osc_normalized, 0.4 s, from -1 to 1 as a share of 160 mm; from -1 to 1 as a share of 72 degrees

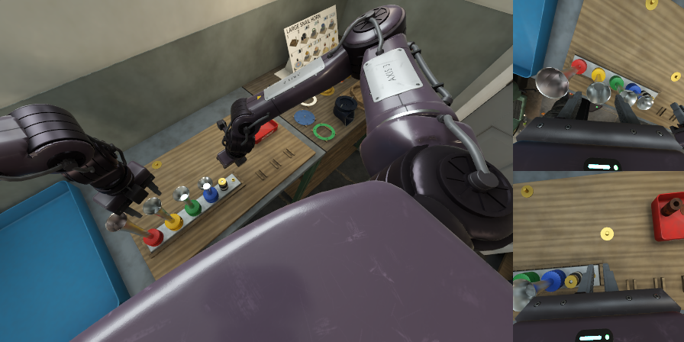R 494 -176 141, 37 5 -93, 14 -99 0, 16. L 429 106 257, 0 0 -100, 46 -89 0, 62. Camera 112 -38 751, 41 -28 -87, -55 -83 0

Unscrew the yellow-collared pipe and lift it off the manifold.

[0.000, 0.000, 0.000, 0.000, 0.000, 0.000, 0.71, 0.004, 0.006, -0.187, 0.001, 0.002, -0.126, -0.12]
